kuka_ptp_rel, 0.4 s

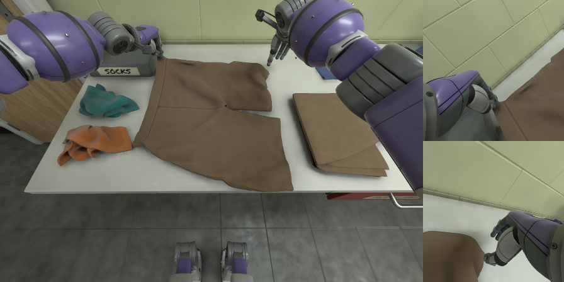R joints 102 19 -64 41 36 -65 59, 752 -233 870, 4 7 -100, 84 -54 -1, 40, tips 15 19 124, 21 75 125, 4 74 125, -12 75 122. L joints 108 39 -92 69 53 -26 38, 741 190 892, 33 -9 -94, -91 24 -35, 0, tips 12 -48 122, 21 -43 123, 2 -51 127, -13 -47 122. Torso joints 391. Base. Head 0 60. Camera 165 0 1254, 50 0 -87, 0 -100 0

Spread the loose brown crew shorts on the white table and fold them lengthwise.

R: PTP_REL {A1 -1.09, A2 -4.29, A3 0.07, A4 -8.45, A5 -1.03, A6 5.76, A7 -0.86}
R: GRIP(40.3)
L: PTP_REL {A1 0.00, A2 0.00, A3 0.02, A4 0.04, A5 -0.07, A6 -0.04, A7 0.05}
